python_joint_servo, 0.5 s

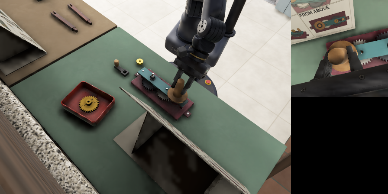R joints -21 21 101 -30 35 -125, 519 111 108, 50 -10 -86, -22 -98 -1, 32. Torso joints 417. Base. Camera 1043 220 761, -53 -24 -81, -48 87 6
arm.servo_j([-0.370, 0.368, 1.767, -0.517, 0.602, -2.180])
arm.gripper.move(0.032)
torso.move(0.417)
base.move(0.000, 0.000, 0.000)

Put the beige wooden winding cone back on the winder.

arm.servo_j([-0.371, 0.371, 1.773, -0.531, 0.592, -2.166])
arm.gripper.move(0.050)
